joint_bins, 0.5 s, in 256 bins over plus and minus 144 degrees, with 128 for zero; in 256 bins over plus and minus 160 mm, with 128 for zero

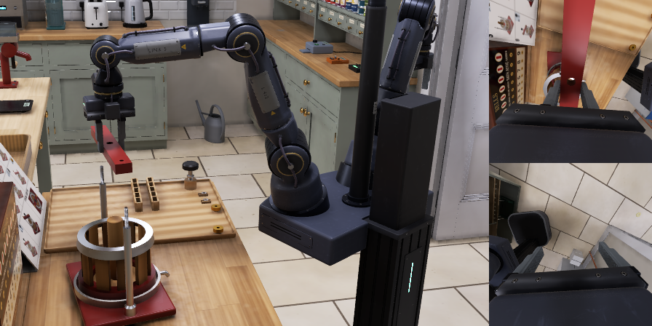R joints 51 -5 -13 90 -10 76 -63, 183 -566 1166, 0 0 -100, 0 -100 0, 110. L joints 49 7 -6 73 -11 84 -76, 262 602 1190, 0 0 -100, -34 -94 0, 38. Torso joints 589. Base. Camera -1000 1359 1704, 68 -64 -36, -68 -73 3

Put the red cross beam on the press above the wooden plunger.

128 128 128 128 128 128 128 255 128 128 128 128 128 128 128 1 128 47 175 128
